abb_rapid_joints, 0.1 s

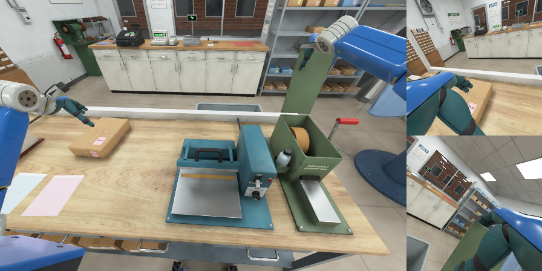R joints 94 60 -81 52 -123 41 -125, 855 -394 468, 53 -10 -84, 78 -32 53, 79, tips 15 0 124, 21 93 125, 4 94 126. L joints 19 57 19 103 47 -87 57, 588 483 315, 34 -33 -88, -71 -70 -1, 96, tips 15 18 120, 21 -111 121, 4 -112 123. Torso joints 707. Base. Head 3 42. Camera 138 5 644, 74 4 -67, 5 -100 0
T_ROB_R: MoveAbsJ [94.2,59.5,-81.1,52.4,-123.2,40.6,-125.2], vmax, fine, tool0;
T_ROB_R: g_MoveTo 78.6;
T_ROB_R: Set_thumb [15.2,-0.1,124.2];
T_ROB_R: Set_index [20.9,93.3,125.5];
T_ROB_R: Set_middle [4.0,93.6,125.6];
T_ROB_L: MoveAbsJ [18.8,57.2,18.5,103.3,46.5,-86.7,56.8], vmax, fine, tool0;
T_ROB_L: g_MoveTo 96.0;
T_ROB_L: Set_thumb [15.2,17.9,119.6];
T_ROB_L: Set_index [21.1,-111.3,120.7];
T_ROB_L: Set_middle [4.2,-112.2,122.6];
Set_torso [706.8];
Set_base [0.0,0.0,0.0];
Set_head [3.0,41.9];

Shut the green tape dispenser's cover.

T_ROB_R: MoveAbsJ [94.1,61.7,-81.2,56.2,-124.5,41.5,-123.2], vmax, fine, tool0;
T_ROB_R: g_MoveTo 78.7;
T_ROB_R: Set_thumb [15.1,0.1,124.0];
T_ROB_R: Set_index [21.0,93.9,125.6];
T_ROB_R: Set_middle [4.1,93.9,124.9];
T_ROB_L: MoveAbsJ [18.8,57.2,18.6,103.4,46.5,-86.8,56.9], vmax, fine, tool0;
T_ROB_L: Set_thumb [15.2,18.7,119.7];
T_ROB_L: Set_middle [4.2,-111.8,122.3];
